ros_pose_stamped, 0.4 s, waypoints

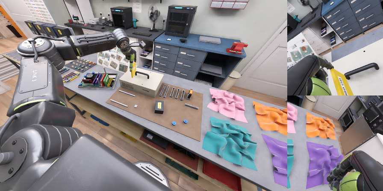R 348 -469 219, 0 0 -100, 82 -57 0, 0, tips 14 43 123, 24 50 125, 6 51 126, -10 41 60, -21 40 55. L 586 382 220, 0 0 -100, -96 -29 0, 68, tips 15 9 124, 15 -102 125, 6 -45 63, -11 -43 56, -22 -42 51. Base. Head 28 48. Camera 92 37 571, 59 32 -74, 47 -88 0
right_pose: {position: {x: 0.3481, y: -0.4694, z: 0.2185}, orientation: {x: -0.885, y: -0.465, z: 0.000, w: 0.001}}
right_gripper: {position: 0.0000}
right_thumb: {thumb_x: 0.0145, thumb_y: 0.0430, thumb_z: 0.1234}
right_index: {index_x: 0.0242, index_y: 0.0498, index_z: 0.1254}
right_middle: {middle_x: 0.0055, middle_y: 0.0511, middle_z: 0.1256}
right_ring: {ring_x: -0.0099, ring_y: 0.0413, ring_z: 0.0603}
right_little: {little_x: -0.0211, little_y: 0.0404, little_z: 0.0546}
left_pose: {position: {x: 0.5864, y: 0.3825, z: 0.2199}, orientation: {x: 0.802, y: -0.597, z: 0.001, w: 0.001}}
left_gripper: {position: 0.0675}
left_thumb: {thumb_x: 0.0149, thumb_y: 0.0092, thumb_z: 0.1239}
left_index: {index_x: 0.0152, index_y: -0.1016, index_z: 0.1246}
left_middle: {middle_x: 0.0060, middle_y: -0.0450, middle_z: 0.0628}
left_ring: {ring_x: -0.0105, ring_y: -0.0434, ring_z: 0.0556}
left_little: {little_x: -0.0221, little_y: -0.0417, little_z: 0.0509}
base: {forward: 0.0000, left: 0.0000, turn_left: 0.000}
head: {pan: 0.490, tilt: 0.837}

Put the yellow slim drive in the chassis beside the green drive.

right_pose: {position: {x: 0.3481, y: -0.4691, z: 0.2191}, orientation: {x: -0.885, y: -0.465, z: -0.001, w: 0.001}}
right_thumb: {thumb_x: 0.0163, thumb_y: 0.0457, thumb_z: 0.1225}
right_index: {index_x: 0.0240, index_y: 0.0491, index_z: 0.1253}
right_middle: {middle_x: 0.0055, middle_y: 0.0486, middle_z: 0.1245}
right_ring: {ring_x: -0.0100, ring_y: 0.0416, ring_z: 0.0601}
right_little: {little_x: -0.0210, little_y: 0.0408, little_z: 0.0541}
left_pose: {position: {x: 0.5460, y: 0.5357, z: 0.1754}, orientation: {x: 0.836, y: -0.548, z: -0.001, w: -0.002}}
left_gripper: {position: 0.0523}
left_thumb: {thumb_x: 0.0150, thumb_y: -0.0130, thumb_z: 0.1274}
left_index: {index_x: 0.0150, index_y: -0.0796, index_z: 0.1282}
left_middle: {middle_x: 0.0060, middle_y: -0.0450, middle_z: 0.0627}
left_ring: {ring_x: -0.0103, ring_y: -0.0429, ring_z: 0.0557}
left_little: {little_x: -0.0216, little_y: -0.0417, little_z: 0.0509}
base: {forward: 0.0000, left: 0.0001, turn_left: 0.000}
